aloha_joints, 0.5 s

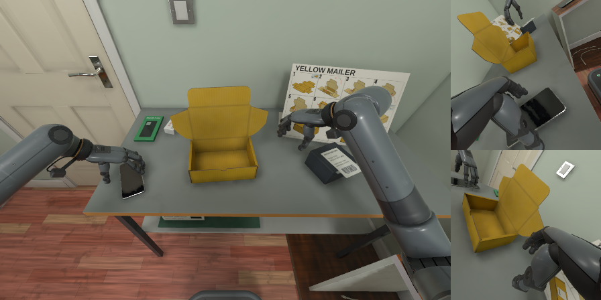R joints 18 41 -4 123 58 -84 -2, 551 -216 153, 7 7 -99, 77 63 10, 60, tips 17 9 124, 27 85 125, 6 85 125, -16 85 121. L joints 5 70 -7 107 99 -69 -48, 491 348 42, -2 -2 -100, -43 90 -1, 96, tips 17 11 123, 28 -100 125, 6 -105 125, -18 -105 121. Torso joints 620. Base. Head 0 47. Camera 126 0 555, 68 0 -73, 0 -100 0
[0.088, 1.229, -0.115, 1.871, 1.733, -1.200, -0.842, 1.00, 0.017, 0.011, 0.123, 0.028, -0.100, 0.125, 0.006, -0.105, 0.125, -0.018, -0.105, 0.121, 0.319, 0.720, -0.068, 2.139, 1.010, -1.466, -0.040, 0.62, 0.017, 0.009, 0.124, 0.027, 0.085, 0.125, 0.006, 0.085, 0.125, -0.016, 0.085, 0.121, 0.620, 0.000, 0.000, 0.000, 0.000, 0.820]

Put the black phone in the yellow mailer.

[0.094, 1.226, -0.120, 1.866, 1.731, -1.202, -0.842, 1.00, 0.017, 0.011, 0.123, 0.029, -0.104, 0.124, 0.006, -0.105, 0.124, -0.018, -0.105, 0.121, 0.321, 0.719, -0.070, 2.134, 1.011, -1.464, -0.042, 0.63, 0.016, 0.008, 0.124, 0.027, 0.085, 0.125, 0.006, 0.085, 0.125, -0.016, 0.085, 0.121, 0.620, 0.001, 0.000, -0.005, -0.001, 0.820]
